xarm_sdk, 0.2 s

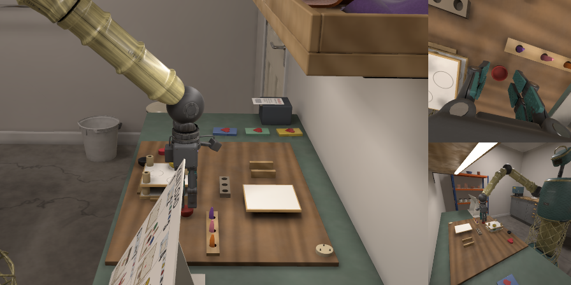R 849 -309 68, 1 0 -100, -1 -100 0, 50. Base. Camera 866 -1416 660, 4 92 -38, 100 -4 2
arm.set_servo_cartesian([848.9, -308.9, 67.5, -179.9, -0.3, -0.8])
arm.set_gripper_position(380)
base.move(0.0, 0.0, 0.0)

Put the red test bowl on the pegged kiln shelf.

arm.set_servo_cartesian([848.2, -308.9, 64.1, -179.9, -0.3, -0.8])
base.move(0.1, 0.0, 0.0)
